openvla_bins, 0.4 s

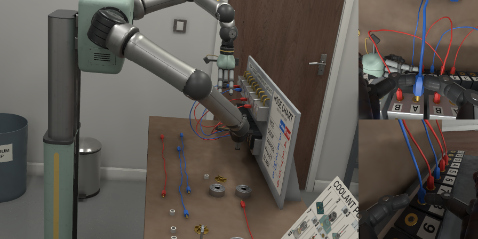R 256 69 2004, 11 18 98, 9 -98 17, 19, tips 0 -21 129, 23 86 141, 0 16 130, -23 89 140. L 189 -136 1983, -7 95 29, -1 -29 96, 7, tips 0 15 127, 23 -88 141, 0 -10 130, -23 -87 141. Base. Camera 818, 9 -94 -34

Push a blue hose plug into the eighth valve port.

105 137 101 85 174 173 52 128 129 128 128 134 123 128 128 128 128 134 123 128 128 127 128 128 128 0 128 128 128 128 128 128 128 128 128 128 128 128 128 128 128
